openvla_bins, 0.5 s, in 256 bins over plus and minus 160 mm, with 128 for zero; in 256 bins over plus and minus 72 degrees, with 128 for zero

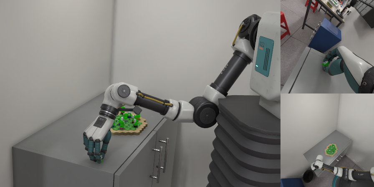R -139 217 1221, -8 95 31, -50 23 -83, 12, tips 15 32 125, 24 59 126, 7 59 126, -10 41 66, -21 39 60. Base. Camera 607, 7 -95 -31

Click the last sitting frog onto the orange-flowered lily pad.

129 118 133 128 128 128 0 129 135 126 128 124 127 128 127 127 128 128 124 129 128 125 128 128 128
